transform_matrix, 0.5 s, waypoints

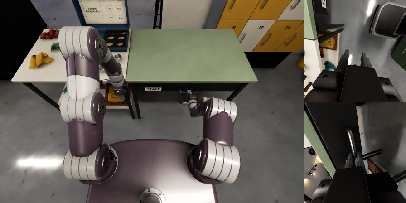R 608 -289 28, 94 0 -33, -33 0 -94, 11. L 457 179 231, 1 0 -100, -100 -1 -1, 39. Base. Head 0 60. Camera 10 -1 928, 50 0 -87, 0 -100 0
right matrix: -0.002 -0.332 0.943 0.608 -1.000 -0.002 -0.002 -0.289 0.002 -0.943 -0.332 0.028; gripper: 0.011
left matrix: 0.005 -1.000 0.007 0.457 -1.000 -0.005 -0.002 0.179 0.002 -0.007 -1.000 0.231; gripper: 0.039
base: 0.000 0.000 0.000
head: 0.000 1.049

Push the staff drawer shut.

right matrix: -0.002 -0.326 0.945 0.618 -1.000 -0.002 -0.003 -0.290 0.003 -0.945 -0.326 0.029; gripper: 0.000
left matrix: 0.005 -1.000 0.006 0.457 -1.000 -0.005 -0.002 0.179 0.002 -0.006 -1.000 0.231
